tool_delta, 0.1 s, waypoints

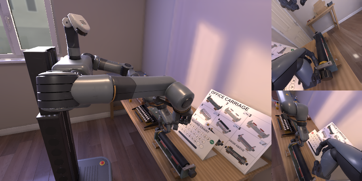R 207 393 501, 0 100 -1, 62 1 79, 6, tips 17 30 107, 25 62 108, 6 44 75, -13 40 67. L 198 561 667, -1 100 -2, -58 1 82, 2, tips 16 -33 107, 25 -56 108, 6 -45 64, -14 -43 57. Base. Camera 630, 2 41 91, 100 -5 0

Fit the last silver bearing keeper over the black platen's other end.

R500500500500500499500t500500500i500500500m500500500r500500499 L501500499500500500502t500502500i500498501m500500501r500500500 B500500500
